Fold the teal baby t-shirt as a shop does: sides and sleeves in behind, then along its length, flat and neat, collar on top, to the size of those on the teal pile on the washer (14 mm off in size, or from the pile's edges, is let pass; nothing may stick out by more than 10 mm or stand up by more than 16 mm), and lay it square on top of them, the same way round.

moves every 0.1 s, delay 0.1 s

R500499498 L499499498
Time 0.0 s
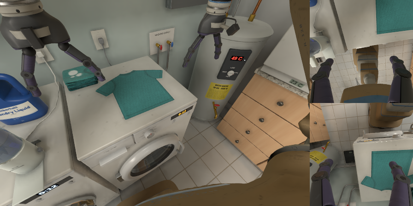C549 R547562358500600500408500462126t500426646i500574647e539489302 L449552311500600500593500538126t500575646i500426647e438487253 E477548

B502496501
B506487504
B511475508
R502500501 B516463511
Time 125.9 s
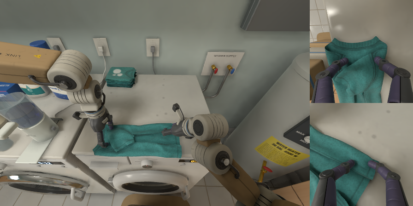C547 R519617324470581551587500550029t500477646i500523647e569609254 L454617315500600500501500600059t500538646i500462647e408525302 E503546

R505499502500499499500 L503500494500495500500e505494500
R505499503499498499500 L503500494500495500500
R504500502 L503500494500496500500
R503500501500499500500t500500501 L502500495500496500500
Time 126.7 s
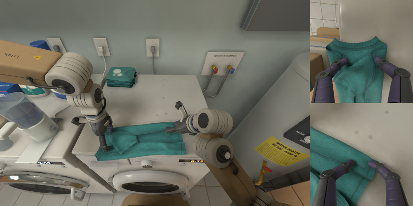C547 R522617326469581549585500553030t500476646i500523647e566609253 L456617311500600500491500600059t500538646i500462647e409523302 E503546

hold
R501500499500499499500
R501499499499497499500i500503500 Li500499500
R501499499498496499500
R501499499498495498500
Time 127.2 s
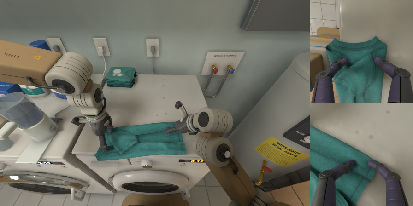C547 R522617326468582547583500556031t500476646i500523646e566609253 L456617311500600500491500600059t500538646i500462647e409523302 E503546

R501499498498495498500t500502500
R502499498498496498500
R501500499498496498500i500501501
R501500499498496498500
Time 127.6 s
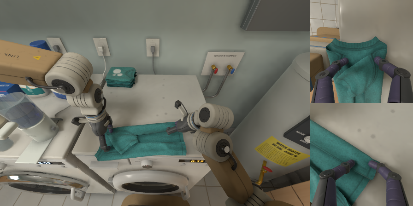C547 R522617325467584543579500561031t500477646i500524646e564608254 L456617311500600500491500600059t500538646i500462646e409523302 E503546

R501499499499497499500
Rt500501499 Li500499501
hold
Ri500500501
hold
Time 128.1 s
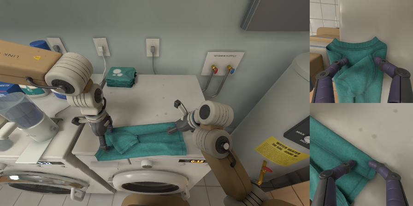C547 R522617325467585541577500564030t500477645i500524647e563608255 L456617311500600500491500600058t500538646i500463647e409523302 E503546

R501496499 L500498499
R501488499t500500501i500500499 L500494499
R500482499 L500489499
R500480499 L501485499
R500482500502503501500t500498500i500501500 L501482499i500501499
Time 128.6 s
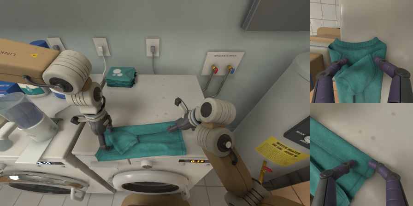C547 R522613325467585541577500563029t500477646i500523646e564606258 L456615311500600500491500600059t500538646i500462647e408522301 E503546

R501484501505509503500 L501480499
R501485504508513505500t500497500i500502501e519498505 L501477499e500484494
R501486507509514505500i500502500e521497507 L500475500e502477492
R501487511509514505500t500498500i500503500 L501472501e503476490
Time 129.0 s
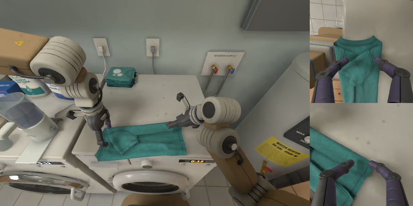C547 R522607326469581550584499554033t500475646i500524647e569605261 L456607311501600500491500600058t500538646i500463646e408516299 E503546

R501487514510514505500i500502500 L501469502t500501500e502479490
R501488516510515505500t500498500i500502500 L501466503e501480490
R501489518509515505500 L501463504e504475487
R501492516507511505500 L501469503e505477487
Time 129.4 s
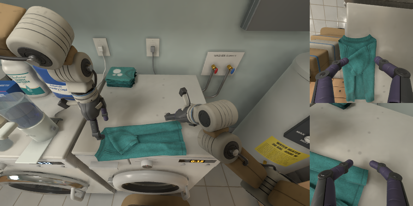C547 R523602333477572566593498535037t500473646i500527647e578601266 L456595312500600500491500600059t500538646i500463646e408507295 E503546

R500495508504505503500i500501500 L501483501e504487493
R500498500
L500499499
hold
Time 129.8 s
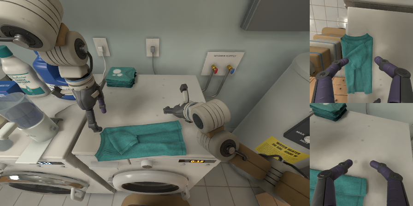C547 R523600338481566573597500525039t500472646i500528647e582598270 L456587314500600500491500600059t500538646i500463646e409500291 E503546

hold
hold
R500498498
hold
hold
R500499498
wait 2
B497498506
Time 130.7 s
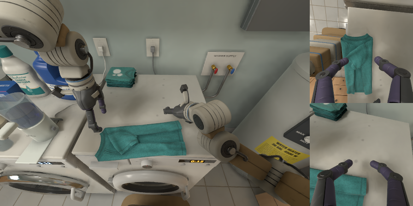C547 R523600337481566572597500526039t500472646i500528647e582598270 L456587314500600500491500600059t500538646i500463646e409501291 E503546

B492493517
B486488529
B480484540
B476480550
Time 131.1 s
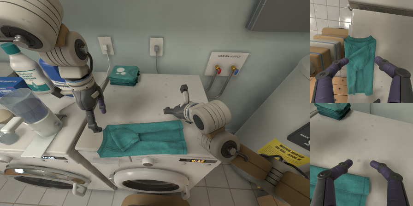C547 R523600337481566572597500526039t500472646i500528647e583598269 L456587313500600500491500600059t500538646i500463646e409500287 E503546

B472475560
B468472568
B464469575
B463467579
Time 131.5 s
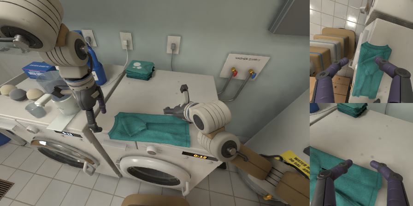C547 R523600337481566572597500526039t500472646i500528647e582598270 L456587313500600500491500600059t500538646i500463646e409500291 E503546

B463466580
B462466581
B462467580
B464468577
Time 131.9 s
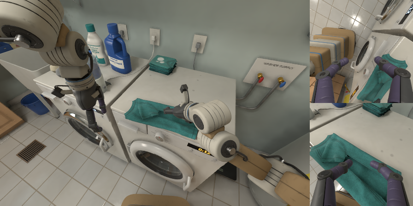C547 R523600337481566572597500526039t500472646i500528647e582598270 L456587314500600500491500600059t500538646i500463646e409501291 E503546

B467470571
B470473563
B474478553
B479482544
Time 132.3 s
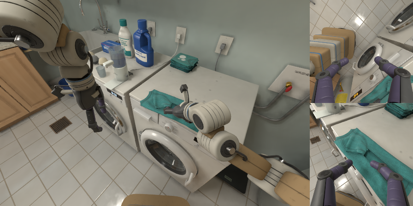C547 R523600338481566572597500526040t500472646i500528647e582598271 L456587314500600500491500600059t500538646i500463646e409501292 E503546

B484487533
B490492520
B496496509
hold
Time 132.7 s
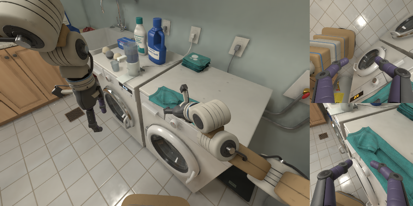C547 R523600338481566572597500526040t500472646i500528647e581598270 L456587314500600500491500600059t500538646i500463646e409501292 E503546

hold
hold
hold
hold
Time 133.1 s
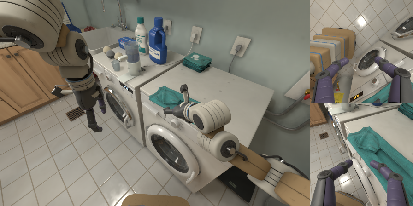C547 R523600337481566572597500526040t500472646i500528647e582598270 L456587314500600500491500600059t500538646i500463646e409501291 E503546

hold
R502499499500501501500t500501500i500499500 L502500499500499499500t500499500
R509499498499505505500 L513503496498495496500
R518498497498510509500 L524507494496490493500i500501500
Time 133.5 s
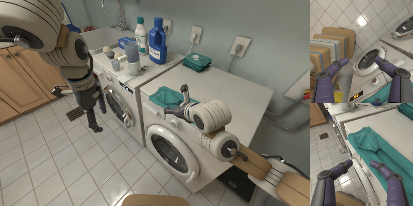C547 R525600337481566573597503523038t500472646i500527647e583598269 L458588313503600499488501599058t500538646i500463646e409502292 E503546

R522498497497512511500 L530510493495488492500t500496500i500506500
R522499498497513511500 L531510493495487491500t500499500i500501500
R521499498497513512500 L530510493495487491500
R521499499497514511500 L529510493495487490500t500501500i500499500
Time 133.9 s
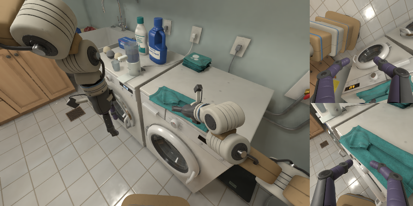C547 R532600337483566573598517507038t500473646i500527647e587598268 L469592311513599494473510596054t500536646i500465646e410506295 E503546

R520499499497513511500 L528509493495487490500t500499500
R519499500497513511500t500502500i500498500 L527509494495487490500i500501500
R519500501497513512500t500501500i500499500 L527509494494487490500t500495499i500507499
R518500502497513511500 L526509494494487491500t500499500i500501500
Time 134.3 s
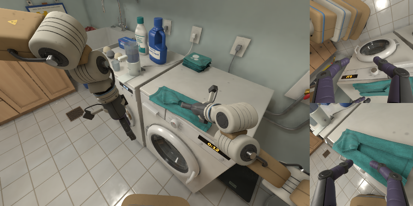C547 R542601337486567573592536486035t500474646i500526647e591599264 L483597308530595489456524587051t500534646i500466646e411516300 E503546

R517499502497513511500 L525509494495487491500e500517506
R517499503497513511500i500499500 L525509494496487491500t500501501i500499501
R516500504497513511500 L524509494495487490500
R516500505497514511500 L524508495495487490500t500499500i500501500
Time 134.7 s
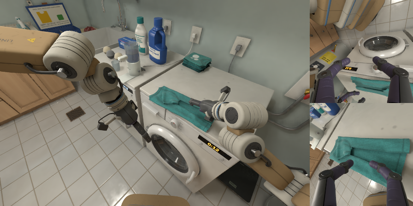C547 R549601338488568573581549468035t500474646i500526647e591600263 L494601306543590489445536575051t500534646i500467647e411523303 E503546

R515502506497514511500 L522508496495486490500
R515504506497513511500 L521508496495487491500t500498500i500502500
R514507506497513511500 L521508496495487490500t500499500i500501500
R513510507497513511500 L521507496495487490500t500499500i500502500
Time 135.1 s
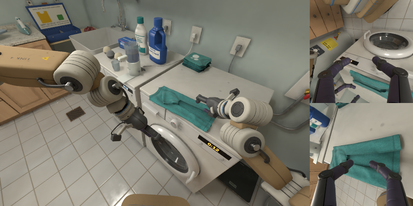C547 R555603341490569572564559451035t500474646i500525647e589602261 L503605304556582492437549561048t500533646i500468647e411533304 E503546

R513512508497513511500 L519507497495487491500i500501500
R512512507497512510500 L518507498495487491500t500498500i500502500
R507507504498508506500 L517507498495487491500t500499500i500501500
R502502500 L517507498496487490500t500499500i500502500
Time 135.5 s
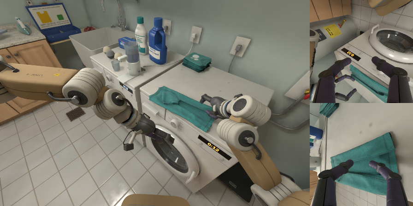C547 R560608344491571570547565440035t500474646i500525647e582605260 L512608304567574497434561544045t500532646i500470647e411542305 E503546

L516507498496487490500i500501500e500524498
L515506499495487491500i500499500
R500498499 L515506499495487491500i500499500
L515506499495487490500t500499500i500500499
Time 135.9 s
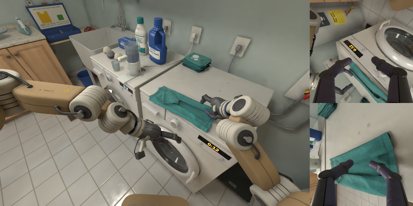C547 R560608344492571570546565440035t500474646i500525647e582605259 L519611304576565505436572527045t500531646i500470647e411552304 E503546

L515506499495487490500i500501500
L514506499495487491500
L514506499495486491500
L514505499495486491500t500498500i500501500
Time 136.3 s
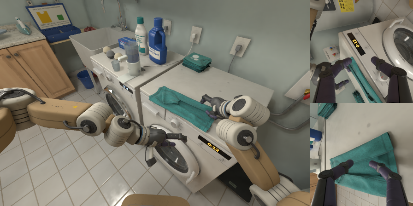C547 R560608344492571570547565440035t500474646i500525647e582605259 L524614304581557514442581511043t500531646i500470646e412561302 E503546

L513505499496487490500t500499500
L513505499496487490500
L512505499495487491500e508528488
L512504499495487491500e510526488
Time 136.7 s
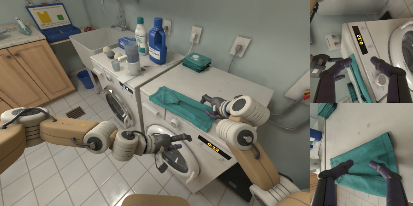C547 R560608344492571570547565440035t500474646i500525647e582605260 L531616304584546527454588492042t500529646i500471646e415577297 E503546

L512505500495487491500
L511505500495487490500
L510504500496487490500
L510503500496487491500t500498500i500501500
